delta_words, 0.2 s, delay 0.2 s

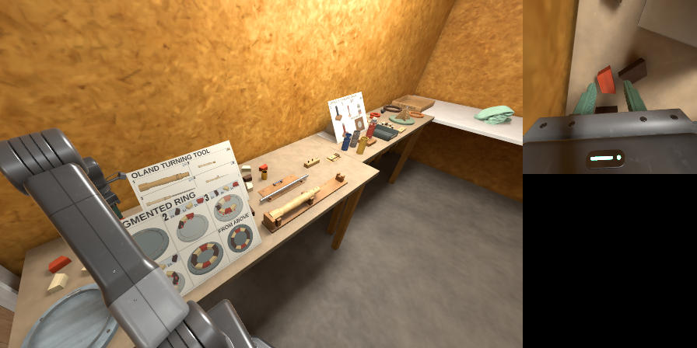R -596 621 549, 0 100 0, 86 0 -51, 44. Base. Camera 689, 0 60 80, 100 0 0

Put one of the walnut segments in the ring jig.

R right 13 near 5 cw 17 B500500500
